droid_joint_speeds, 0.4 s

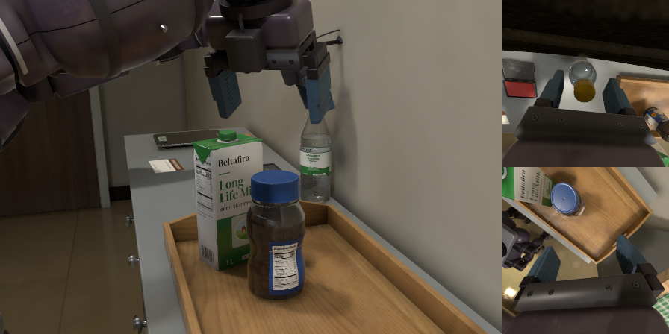R joints -34 106 102 93 114 -94 -28, 665 -473 291, 22 25 -94, 77 -64 1, 94. L joints 147 41 -86 65 90 -82 53, 899 -11 208, 34 -2 -94, -6 -100 0, 65. Torso joints 46. Camera 505 -1011 380, 23 93 -27, 97 -25 -2

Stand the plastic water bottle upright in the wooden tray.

[0.00, 0.00, 0.00, 0.00, 0.00, 0.00, 0.00, 0.01, -0.02, 0.00, 0.00, 0.01, -0.01, 0.01, 0.01, 0.73, 0.000]
